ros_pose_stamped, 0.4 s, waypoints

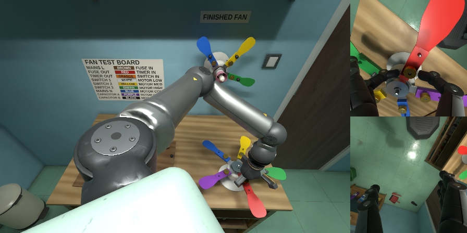R 522 -271 453, 0 0 -100, 0 100 0, 126, tips 0 -75 145, 23 74 147, 0 74 147, -23 74 147. L 510 219 115, 8 1 -100, -100 -5 -8, 35, tips 0 28 129, 23 -102 129, 0 -25 131, -23 -102 129. Base. Head 64 42. Camera 93 75 787, 32 66 -67, 90 -44 0
right_pose: {position: {x: 0.5217, y: -0.2706, z: 0.4527}, orientation: {x: 0.000, y: -1.000, z: 0.000, w: 0.001}}
right_gripper: {position: 0.1261}
right_thumb: {thumb_x: 0.0000, thumb_y: -0.0753, thumb_z: 0.1451}
right_index: {index_x: 0.0230, index_y: 0.0736, index_z: 0.1467}
right_middle: {middle_x: 0.0000, middle_y: 0.0736, middle_z: 0.1467}
right_ring: {ring_x: -0.0230, ring_y: 0.0736, ring_z: 0.1467}
left_pose: {position: {x: 0.5104, y: 0.2195, z: 0.1148}, orientation: {x: -0.724, y: 0.688, z: -0.026, w: 0.030}}
left_gripper: {position: 0.0353}
left_thumb: {thumb_x: 0.0000, thumb_y: 0.0277, thumb_z: 0.1291}
left_index: {index_x: 0.0230, index_y: -0.1022, index_z: 0.1293}
left_middle: {middle_x: 0.0000, middle_y: -0.0254, middle_z: 0.1307}
left_ring: {ring_x: -0.0230, ring_y: -0.1022, ring_z: 0.1293}
base: {forward: 0.0000, left: 0.0000, turn_left: 0.000}
head: {pan: 1.114, tilt: 0.739}

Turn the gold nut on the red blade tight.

right_pose: {position: {x: 0.5216, y: -0.2707, z: 0.4528}, orientation: {x: 0.000, y: -1.000, z: 0.000, w: 0.001}}
left_pose: {position: {x: 0.5092, y: 0.2193, z: 0.1151}, orientation: {x: -0.720, y: 0.693, z: -0.026, w: 0.029}}
left_gripper: {position: 0.0191}
left_thumb: {thumb_x: 0.0000, thumb_y: 0.0199, thumb_z: 0.1292}
left_index: {index_x: 0.0230, index_y: -0.1018, index_z: 0.1295}
left_middle: {middle_x: 0.0000, middle_y: -0.0166, middle_z: 0.1308}
left_ring: {ring_x: -0.0230, ring_y: -0.1018, ring_z: 0.1295}
